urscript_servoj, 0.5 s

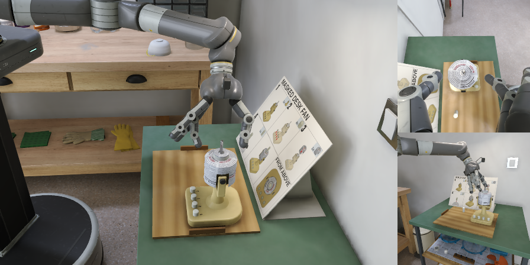R joints -34 93 -92 52 40 83 125, 839 -52 243, 18 -54 -82, -95 -32 0, 98, tips 0 -62 176, 30 125 156, 0 60 179, -30 117 163. Torso joints 869. Camera 1005 -856 797, -23 81 -55, 96 29 3
servoj([-0.5875, 1.6211, -1.5999, 0.9046, 0.7067, 1.4464, 2.1819])
rq_move(91)
set_thumb([0.000, -0.062, 0.176])
set_index([0.030, 0.125, 0.156])
set_middle([0.000, 0.060, 0.179])
set_ring([-0.030, 0.117, 0.163])
set_torso([0.869])

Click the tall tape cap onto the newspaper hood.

servoj([-0.7544, 1.6402, -1.5527, 1.1348, 0.8131, 1.2923, 2.0833])
rq_move(147)
set_thumb([0.000, -0.045, 0.176])
set_index([0.030, 0.125, 0.157])
set_middle([0.000, 0.038, 0.179])
set_ring([-0.030, 0.124, 0.157])
